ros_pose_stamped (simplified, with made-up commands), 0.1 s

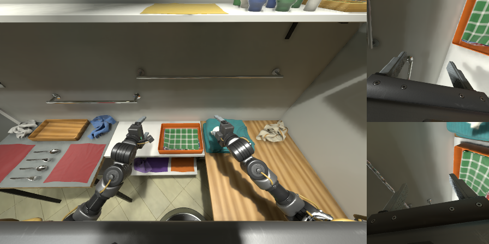R 555 -176 294, 91 26 -33, -34 -1 -94, 90. L 547 207 294, 93 -12 -34, -34 -1 -94, 90. Base. Head 0 49. Camera 128 0 808, 66 0 -75, 0 -100 0
right_pose: {position: {x: 0.5552, y: -0.1761, z: 0.2937}, orientation: {x: -0.631, y: 0.518, z: -0.327, w: 0.476}}
right_gripper: {position: 0.0902}
left_pose: {position: {x: 0.5472, y: 0.2074, z: 0.2940}, orientation: {x: -0.557, y: 0.600, z: -0.442, w: 0.368}}
left_gripper: {position: 0.0896}
base: {forward: 0.0000, left: 0.0000, turn_left: 0.000}
head: {pan: 0.000, tilt: 0.852}

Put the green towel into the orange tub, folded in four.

finished: true
